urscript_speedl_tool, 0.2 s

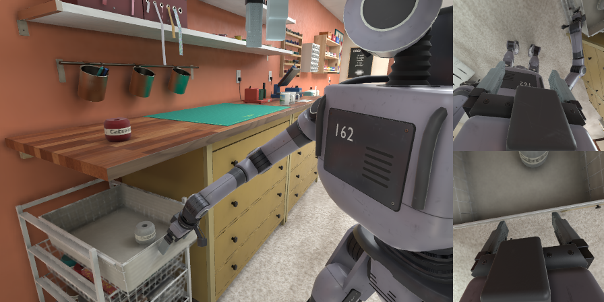R -191 563 797, -47 83 30, 54 0 84, 94. L 64 -63 482, 0 100 0, -22 0 98, 94. Camera 1225, 0 28 96, 100 1 0

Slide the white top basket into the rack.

speedl(in_tool([0.157, 0.002, 0.105, 0.01, 0.16, 0.01]), a=5) # right
rq_move(0) # right
speedl(in_tool([0.000, 0.000, 0.000, 0.00, 0.00, 0.00]), a=5) # left
rq_move(0) # left
